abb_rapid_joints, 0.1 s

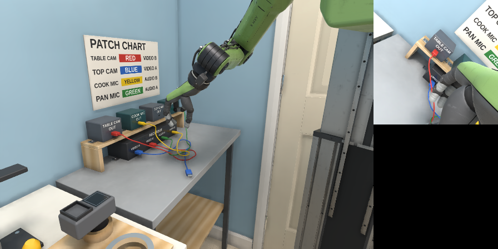R joints -36 50 137 -97 89, 257 -386 979, -10 -9 -99, 51 -86 3, 33, tips 15 22 124, 24 71 125, 6 71 125, -10 40 66. Torso joints 850. Base. Camera 605 178 1174, -53 -80 -29, -83 56 -1
MoveAbsJ [-36.2,50.3,137.3,-97.2,89.2], vmax, fine, tool0;
g_MoveTo 33.4;
Set_thumb [14.6,22.5,124.2];
Set_index [24.1,71.0,125.1];
Set_middle [6.1,70.8,125.2];
Set_ring [-10.0,39.9,65.9];
Set_torso [850.0];
Set_base [0.0,0.0,0.0];

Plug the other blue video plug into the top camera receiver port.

MoveAbsJ [-39.1,51.6,132.9,-85.9,86.7], vmax, fine, tool0;
g_MoveTo 33.6;
Set_thumb [14.7,22.4,124.2];
Set_index [24.1,71.1,125.1];
Set_middle [6.1,71.0,125.3];
Set_ring [-10.0,39.9,66.0];
